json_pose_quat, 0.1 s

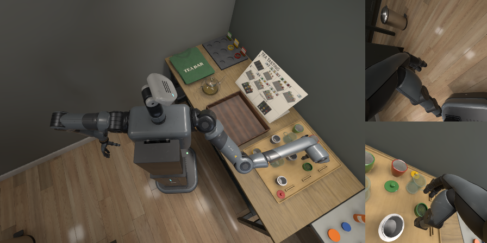R -94 -848 968, -1 2 -100, 4 -100 -2, 66, tips 17 6 123, 27 88 125, 6 88 125, -13 40 66. L 96 473 683, -15 -50 -85, 44 -80 40, 96, tips 17 13 122, 29 -106 123, 6 -107 125, -18 -107 121. Base. Camera -288 -123 2000, 42 2 -91, -4 -100 -4
{"right": {"position": [-0.094, -0.848, 0.968], "rotation": [0.009, -1.000, -0.020, 0.006], "gripper": 0.066, "thumb": [0.017, 0.006, 0.123], "index": [0.027, 0.088, 0.125], "middle": [0.006, 0.088, 0.125], "ring": [-0.013, 0.040, 0.066]}, "left": {"position": [0.096, 0.473, 0.683], "rotation": [0.239, 0.940, 0.203, -0.132], "gripper": 0.096, "thumb": [0.017, 0.013, 0.122], "index": [0.029, -0.106, 0.123], "middle": [0.006, -0.107, 0.125], "ring": [-0.018, -0.107, 0.121]}, "base": [0.000, 0.000, 0.000]}

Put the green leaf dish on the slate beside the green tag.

{"right": {"position": [-0.121, -0.872, 0.957], "rotation": [0.004, -0.999, 0.037, 0.008], "thumb": [0.017, 0.005, 0.123], "ring": [-0.013, 0.041, 0.066]}}
